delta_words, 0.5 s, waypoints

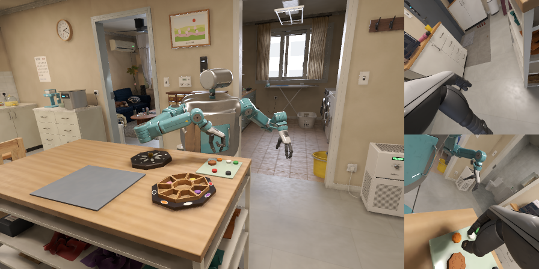R 65 412 1107, 0 100 0, 99 0 17, 7, tips 15 31 124, 16 63 125, 6 44 74. L 490 522 1322, -6 98 18, -28 -19 94, 96, tips 15 12 123, 21 -106 124, 4 -106 125. Base. Camera 1337, -1 28 96, 100 4 0

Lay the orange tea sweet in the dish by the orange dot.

R right 10 down 10 away 11 ccw 1t500500500i499500500m500500500 L right 0 B500500500
